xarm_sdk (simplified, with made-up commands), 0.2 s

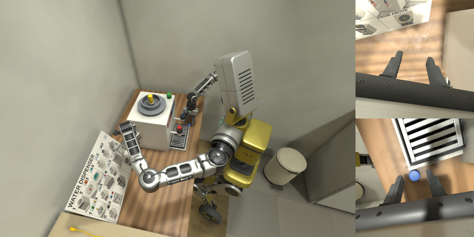R 373 -147 44, -8 28 -96, 97 25 0, 47. L 500 300 183, 1 0 -100, 0 -100 0, 50. Base. Camera 7 610 1066, 34 -55 -76, -86 -51 -1
right.set_servo_cartesian([372.5, -147.1, 43.8, -179.9, -17.0, 104.6])
right.set_gripper_position(364)
left.set_servo_cartesian([500.0, 300.4, 182.7, 179.8, -0.3, -0.2])
left.set_gripper_position(386)
base.move(0.0, 0.0, 0.0)

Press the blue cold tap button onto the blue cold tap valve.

right.set_servo_cartesian([370.7, -146.9, 26.3, -180.1, -17.1, 104.6])
left.set_servo_cartesian([500.0, 300.4, 182.6, 179.8, -0.3, -0.2])
base.move(0.0, 0.1, 0.0)
